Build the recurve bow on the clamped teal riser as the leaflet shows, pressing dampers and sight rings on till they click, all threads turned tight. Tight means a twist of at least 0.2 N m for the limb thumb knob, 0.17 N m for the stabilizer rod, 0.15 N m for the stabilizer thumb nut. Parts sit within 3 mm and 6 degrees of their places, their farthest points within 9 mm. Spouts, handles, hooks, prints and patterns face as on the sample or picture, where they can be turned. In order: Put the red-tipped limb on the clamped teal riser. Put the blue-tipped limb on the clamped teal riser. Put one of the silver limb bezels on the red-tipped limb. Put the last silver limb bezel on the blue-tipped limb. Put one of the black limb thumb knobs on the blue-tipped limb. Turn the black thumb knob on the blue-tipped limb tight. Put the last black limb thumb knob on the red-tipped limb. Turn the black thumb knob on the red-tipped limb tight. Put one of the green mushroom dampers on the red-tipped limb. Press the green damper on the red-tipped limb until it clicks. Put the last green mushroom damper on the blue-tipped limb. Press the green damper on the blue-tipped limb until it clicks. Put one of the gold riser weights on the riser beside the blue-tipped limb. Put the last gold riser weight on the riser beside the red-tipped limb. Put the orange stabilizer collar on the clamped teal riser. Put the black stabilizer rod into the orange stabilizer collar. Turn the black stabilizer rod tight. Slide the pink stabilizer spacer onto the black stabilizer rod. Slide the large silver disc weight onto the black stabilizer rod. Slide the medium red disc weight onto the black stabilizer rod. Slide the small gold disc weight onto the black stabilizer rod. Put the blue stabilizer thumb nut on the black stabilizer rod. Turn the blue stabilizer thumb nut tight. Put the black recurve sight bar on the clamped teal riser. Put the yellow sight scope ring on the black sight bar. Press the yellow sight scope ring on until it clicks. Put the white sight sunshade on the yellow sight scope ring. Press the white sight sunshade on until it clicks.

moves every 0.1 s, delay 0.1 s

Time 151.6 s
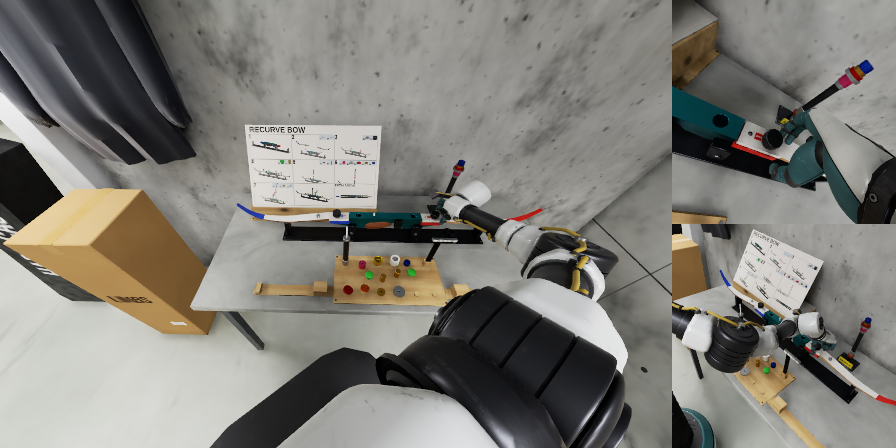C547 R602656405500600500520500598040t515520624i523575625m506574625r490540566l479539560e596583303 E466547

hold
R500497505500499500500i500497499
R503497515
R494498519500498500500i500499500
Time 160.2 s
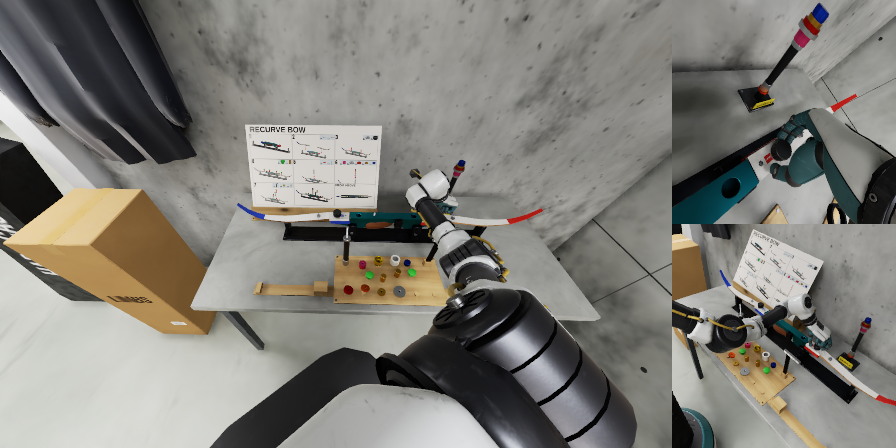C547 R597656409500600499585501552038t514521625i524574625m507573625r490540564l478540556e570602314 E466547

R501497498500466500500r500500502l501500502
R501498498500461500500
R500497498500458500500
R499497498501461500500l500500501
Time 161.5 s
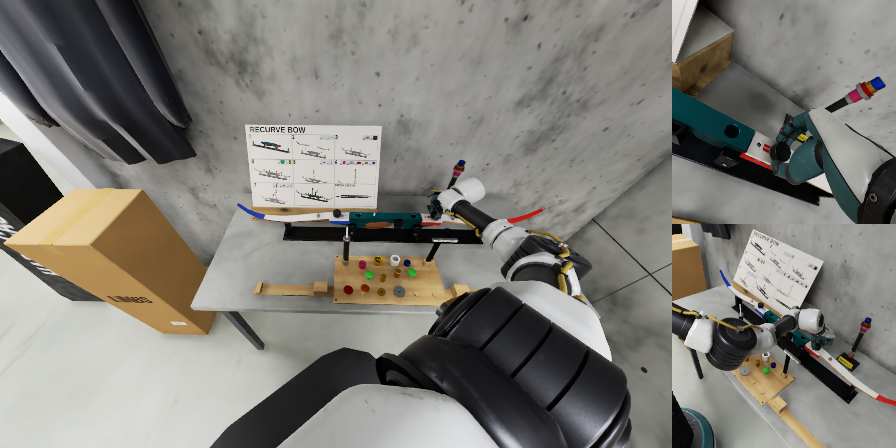C547 R597656409500600500512500599028t515525624i524567625m507567626r490540566l479539559e592588305 E466547

Rt502524492i499490497m499487495l501501497
Rt502523493r500500497
R499497499500504500500t501515496i499494499m500490497r500500497l501500497
R499497499500510500500m500491497r500500497l500500498
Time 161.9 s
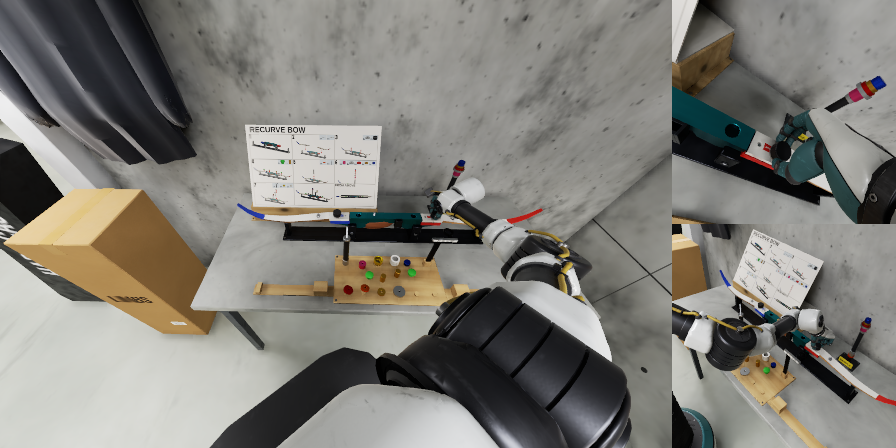C547 R597656409500600500512500599023t515528624i524566624m506567625r490540563l479540556e592589305 E466547

R499498498500518500500r500500497l500500498
R499498498500524500500t503518495i499494498m500489496r500500497l500500498
R499498498500528499500t505520494i499493498m499488496l500501498
R500498498500528499500t507522493i498492498m499486495r499501498l500501498
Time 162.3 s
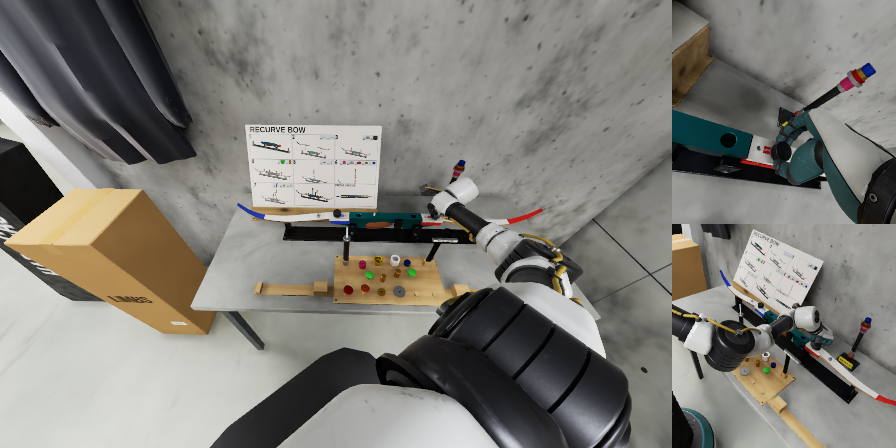C547 R597656409500600500534500594024t511528624i524565625m507568625r491540559l479539554e590592305 E466547

R500498498500529500500t509522493
R501498498499529500500t512522493m499485494r500501498l500501499
R500498497499527500500t514522493r500501499
R500498497500523499500
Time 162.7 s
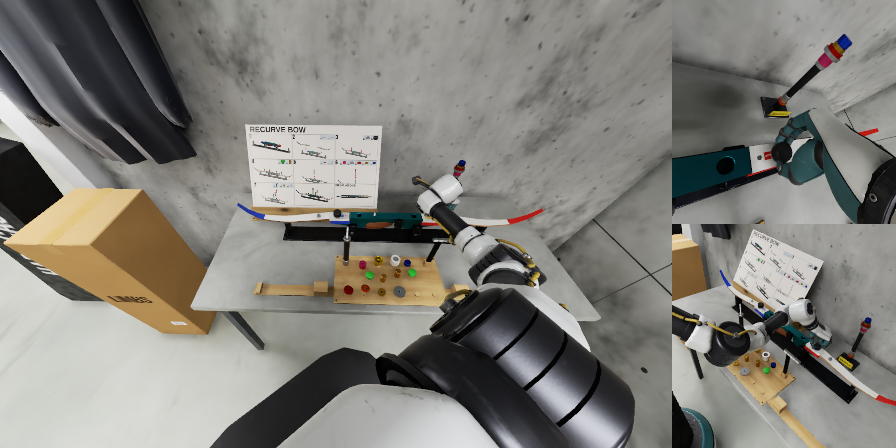C547 R597656409500600500571500570022t507529623i524564625m507568626r490541557l478541551e578601310 E466547

R500498497500516499500t517521493r500501499
hold
Rt519520494m498486495r500501499
hold
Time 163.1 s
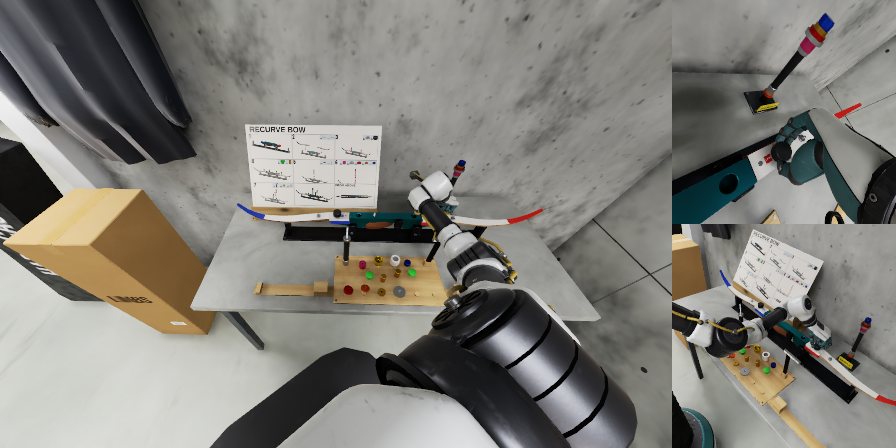C547 R597656409501600500582499557022t507530623i524564625m507568625r490542556l478541551e573602312 E466547

hold
Rt513514497i498494498m500490497
Rt504505499i499498499m500497499
Rt499499500i500501500m500501500
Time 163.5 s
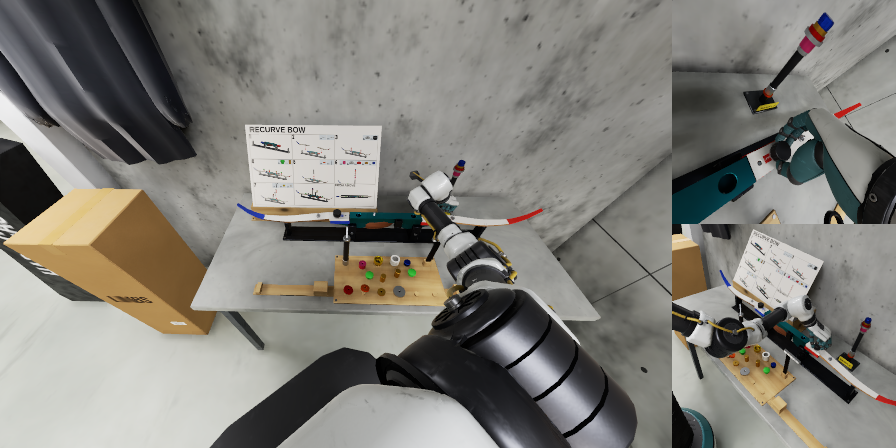C547 R597656409501600500582500557023t508529623i525565625m506568626r490543556l478541551e573602312 E466547

Rt500497500i500503500m500503500
Rt501495500i500504500m500505500
Rt505491500i499507500m500507499r500498504l500500503
R500497498500501500500t505494501i499506500m500504499r500499504l500499503
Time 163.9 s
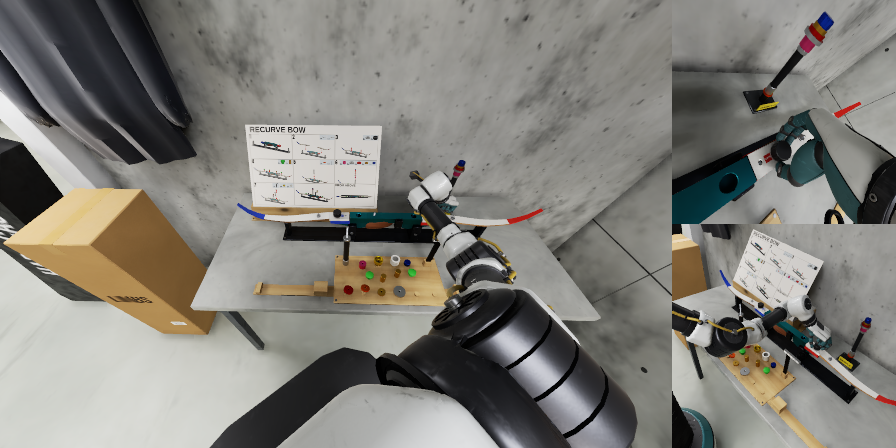C547 R597656409500600500582500557031t508525623i525570625m506572626r490543556l478541551e573602313 E466547

Rt505497501i499503500m500501500r500500505l501498506
Rt503499501m500498500r500499505
R499493499t502500500r500499505l500500503
R498487498m500499500r500499503l500500502
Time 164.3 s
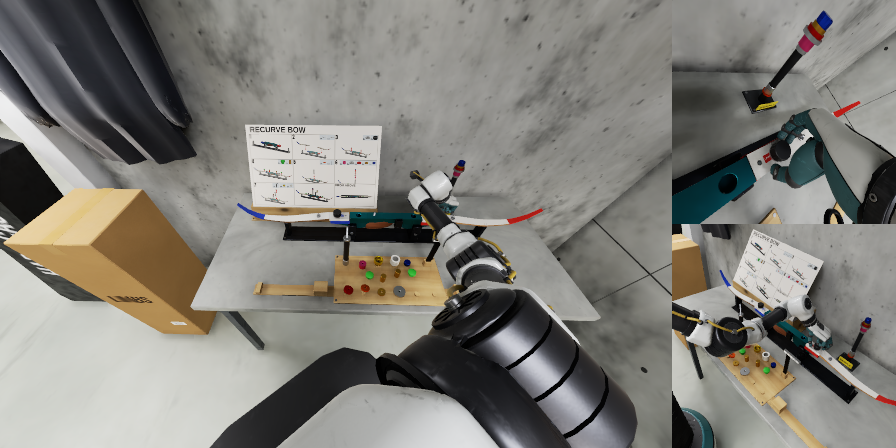C547 R597655409500600500583500556039t514520624i524574625m506574625r490540564l479539558e573602313 E466547

R494479493t501500500r500500502
R488475487500499500500
R478479477500498500500l500500501
R468488467500498499500
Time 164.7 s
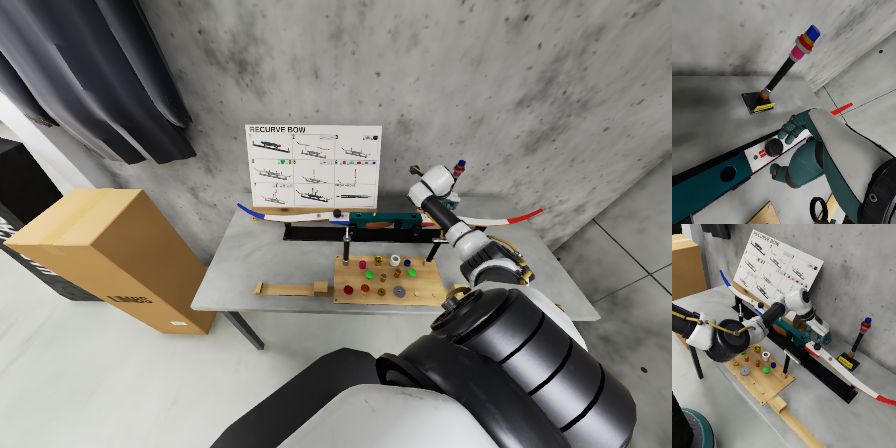C547 R594648406501600500583499556039t515520624i524574625m506574625r490540566l479539559e579600310 E466547

R462499461500498499500
R461505459500498500500
R462511460500497500500
R463515461
